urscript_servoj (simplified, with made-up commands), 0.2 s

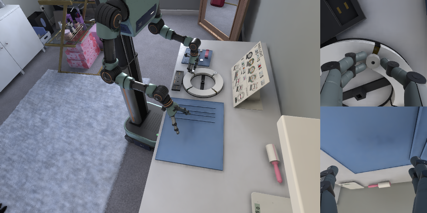R joints -13 10 101 9 -54 -88, 470 -290 137, 55 0 -83, 0 100 0, 126, tips 0 -75 146, 12 74 147, -12 74 147. L joints -14 6 93 7 -80 -104, 322 265 49, -1 -2 -100, 25 97 -2, 24, tips 0 20 146, 12 -20 147, -12 -21 146. Torso joints 880. Base. Camera 736 -923 1121, -35 54 -77, 89 46 -8
right: servoj([-0.2332, 0.1819, 1.7638, 0.1523, -0.9430, -1.5291])
right: rq_move(0)
right: set_thumb([0.000, -0.075, 0.146])
right: set_index([0.012, 0.074, 0.147])
right: set_middle([-0.012, 0.074, 0.147])
left: servoj([-0.2506, 0.0996, 1.6303, 0.1211, -1.3908, -1.8211])
left: rq_move(206)
left: set_thumb([0.000, 0.020, 0.146])
left: set_index([0.012, -0.020, 0.147])
left: set_middle([-0.012, -0.021, 0.146])
set_torso([0.880])
set_base([0.000, 0.000, 0.0000])

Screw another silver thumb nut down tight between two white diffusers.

left: servoj([-0.2569, 0.0927, 1.6351, 0.1077, -1.3800, -1.3400])
left: set_thumb([0.000, 0.021, 0.146])
left: set_middle([-0.012, -0.019, 0.146])
set_base([0.000, 0.000, 0.0004])
